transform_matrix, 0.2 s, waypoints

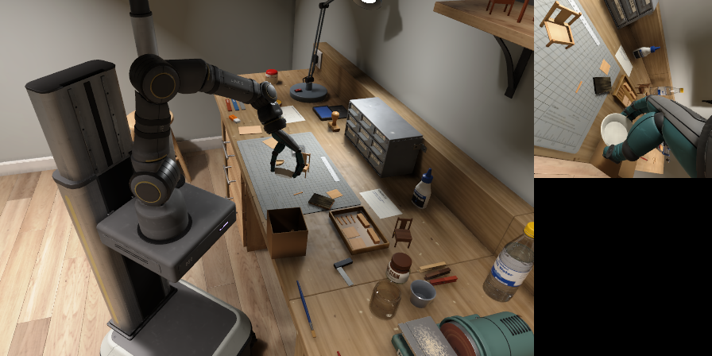R 293 258 132, 3 -49 -87, 93 34 -16, 50, tips 12 9 105, 17 73 106, 4 72 105. Camera 683 -513 750, -40 69 -60, 86 51 1
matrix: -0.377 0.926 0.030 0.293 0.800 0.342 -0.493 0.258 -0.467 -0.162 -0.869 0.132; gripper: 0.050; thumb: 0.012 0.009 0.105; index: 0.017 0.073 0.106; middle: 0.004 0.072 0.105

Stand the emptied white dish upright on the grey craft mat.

matrix: -0.446 0.895 -0.009 0.279 0.849 0.419 -0.321 0.283 -0.283 -0.151 -0.947 0.119; gripper: 0.036; thumb: 0.012 0.020 0.104; index: 0.018 0.066 0.106; middle: 0.003 0.066 0.104
